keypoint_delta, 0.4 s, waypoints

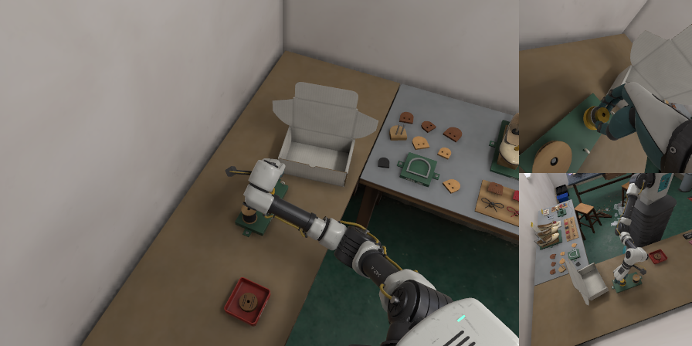R -27 1162 781, -1 100 -1, 15 1 99, 24, tips 16 26 124, 24 66 125, 6 65 124, -10 41 57, -22 42 51. Base. Camera 2051, -3 82 58, 100 4 0

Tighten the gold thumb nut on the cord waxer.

R498499498484502530520500476t500514496i498492498m500495499r499500500l501499501 B500500500
